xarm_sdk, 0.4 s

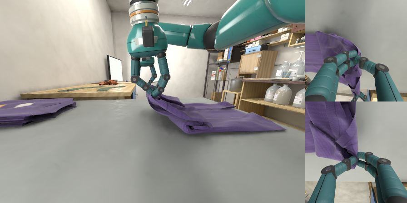R 532 -409 120, -4 -5 -100, 66 75 -7, 0, tips 0 -8 142, 12 10 144, -12 8 144. L 353 -263 121, 6 -20 -98, 71 70 -10, 0, tips 0 2 141, 12 -6 144, -12 -3 144. Base. Head -46 14. Camera 161 -67 161, 68 -70 -24, -72 -70 0
right.set_servo_cartesian([532.5, -409.4, 120.2, -176.0, 0.1, 138.9])
right.set_gripper_position(0)
right.move_thumb(0.0, -7.6, 142.2)
right.move_index(11.5, 9.5, 144.5)
right.move_middle(-11.5, 8.5, 144.3)
left.set_servo_cartesian([352.6, -262.8, 121.3, -174.3, 10.4, 135.6])
left.set_gripper_position(0)
left.move_thumb(0.0, 2.2, 140.8)
left.move_index(11.5, -5.6, 144.1)
left.move_middle(-11.5, -2.8, 143.7)
base.move(0.0, 0.0, 0.0)
head.move(-45.9, 13.9)

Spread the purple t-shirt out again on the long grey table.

right.set_servo_cartesian([569.8, -366.7, 117.2, -176.3, 1.4, 136.8])
right.move_thumb(0.0, 16.6, 126.5)
right.move_index(11.5, -11.0, 134.0)
right.move_middle(-11.5, -11.5, 134.1)
left.set_servo_cartesian([390.8, -218.7, 119.2, -172.4, 8.0, 138.6])
left.move_thumb(0.0, -19.7, 125.8)
left.move_index(11.5, 14.4, 133.1)
left.move_middle(-11.5, 15.4, 132.9)
base.move(-0.2, -0.1, 0.0)
